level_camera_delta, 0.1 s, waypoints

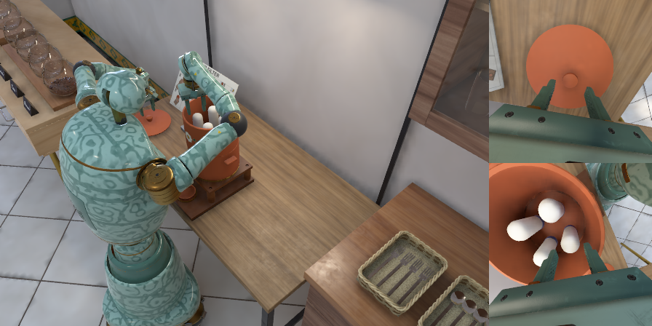R -203 1021 1286, 0 100 0, -93 0 -36, 50. L -519 1342 1681, 0 100 0, -76 -1 -65, 56. Base. Camera 1429, -1 72 70, 100 1 0

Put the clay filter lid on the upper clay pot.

R500500500500499500500 L500503501501500500500 B500501500
